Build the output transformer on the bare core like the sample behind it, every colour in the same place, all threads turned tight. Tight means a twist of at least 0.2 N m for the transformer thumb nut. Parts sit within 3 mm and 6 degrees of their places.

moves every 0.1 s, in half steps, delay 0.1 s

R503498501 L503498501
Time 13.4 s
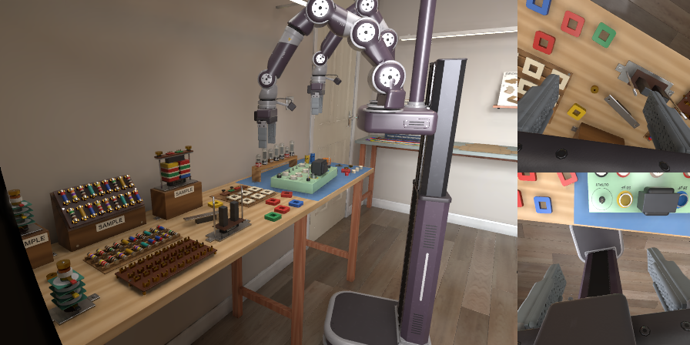C515 R565526621500600500533500594094e610416620 L506549544500600500466500406094e549437538

B500499498
B500498491
B499496482
B498493472
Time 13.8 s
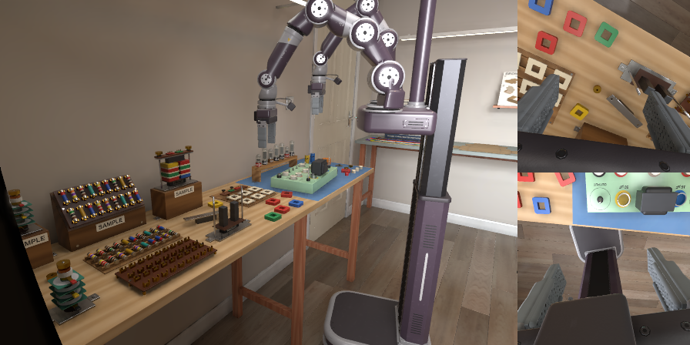C515 R566526623500600500535500594094e611416621 L506549547500600500464500407094e549437539

B498490464
B498488456
B497487449
R503500501 B497485442
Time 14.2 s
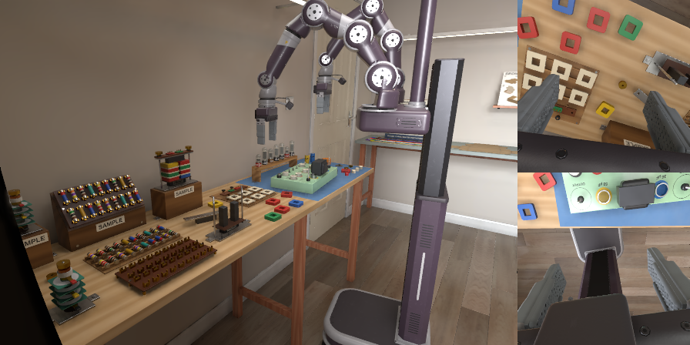C515 R575526635500600500546500589094e619416627 L507549566500600500454500411094e549437552

B497484436
B496482430
B495481426
B495480423
